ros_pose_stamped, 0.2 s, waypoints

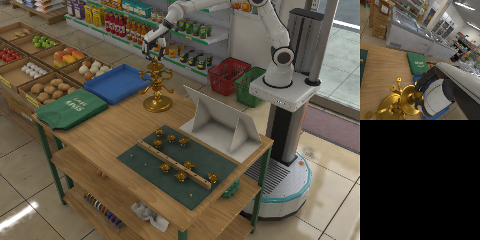R 522 -528 1131, 0 0 -100, 77 -64 0, 22, tips 17 44 176, 34 86 178, 9 88 178, -14 61 80, -31 59 72. Base. Camera 1700 792 2041, -57 -55 -61, -69 73 -1
pose: {position: {x: 0.5217, y: -0.5282, z: 1.1310}, orientation: {x: -0.906, y: -0.423, z: 0.001, w: 0.002}}
gripper: {position: 0.0215}
thumb: {thumb_x: 0.0166, thumb_y: 0.0438, thumb_z: 0.1761}
index: {index_x: 0.0337, index_y: 0.0857, index_z: 0.1776}
middle: {middle_x: 0.0090, middle_y: 0.0876, middle_z: 0.1784}
ring: {ring_x: -0.0140, ring_y: 0.0606, ring_z: 0.0796}
little: {little_x: -0.0311, little_y: 0.0591, little_z: 0.0725}
base: {forward: 0.0000, left: 0.0000, turn_left: 0.000}

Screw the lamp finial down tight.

pose: {position: {x: 0.5218, y: -0.5285, z: 1.1309}, orientation: {x: -0.901, y: -0.434, z: 0.001, w: 0.006}}
gripper: {position: 0.0070}
thumb: {thumb_x: 0.0284, thumb_y: 0.0687, thumb_z: 0.1691}
index: {index_x: 0.0314, index_y: 0.0769, index_z: 0.1746}
middle: {middle_x: 0.0083, middle_y: 0.0739, middle_z: 0.1729}
ring: {ring_x: -0.0144, ring_y: 0.0607, ring_z: 0.0793}
little: {little_x: -0.0305, little_y: 0.0589, little_z: 0.0728}
base: {forward: -0.0002, left: 0.0001, turn_left: 0.000}
